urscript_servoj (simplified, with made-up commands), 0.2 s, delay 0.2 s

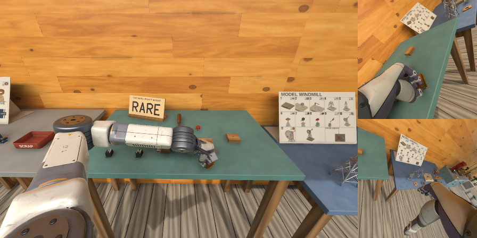R joints 118 45 -77 98 -95 98 -128, 537 -199 332, 0 0 -100, 100 0 0, 96, tips 15 -12 123, 21 106 124, 4 106 125, -13 107 122, -28 104 102. L joints 84 73 -91 122 47 -58 61, 542 297 23, 14 0 -99, -99 2 -14, 3, tips 15 -35 124, 23 -53 125, 6 -53 124, -10 -40 63, -21 -39 57. Torso joints 592. Head 42 28. Camera 117 61 482, 65 59 -47, 67 -74 0
right: servoj([2.0650, 0.7878, -1.3383, 1.7185, -1.6580, 1.7096, -2.2283])
right: rq_move(0)
right: set_thumb([0.015, -0.012, 0.123])
right: set_index([0.021, 0.106, 0.124])
right: set_middle([0.004, 0.106, 0.125])
right: set_ring([-0.013, 0.107, 0.122])
right: set_little([-0.028, 0.104, 0.102])
left: servoj([1.4687, 1.2666, -1.5899, 2.1255, 0.8156, -1.0194, 1.0642])
left: rq_move(246)
left: set_thumb([0.015, -0.035, 0.124])
left: set_index([0.023, -0.053, 0.125])
left: set_middle([0.006, -0.053, 0.124])
left: set_ring([-0.010, -0.040, 0.063])
left: set_little([-0.021, -0.039, 0.057])
set_torso([0.592])
set_head([0.7393, 0.4897])

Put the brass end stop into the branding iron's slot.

right: servoj([2.0660, 0.7889, -1.3376, 1.7202, -1.6573, 1.7103, -2.2276])
left: servoj([1.5463, 1.2930, -1.5320, 2.0936, 1.0127, -1.0242, 0.8599])
left: rq_move(255)
left: set_thumb([0.017, -0.052, 0.118])
left: set_index([0.022, -0.046, 0.122])
left: set_middle([0.005, -0.044, 0.121])
left: set_ring([-0.010, -0.040, 0.059])
left: set_little([-0.021, -0.040, 0.054])
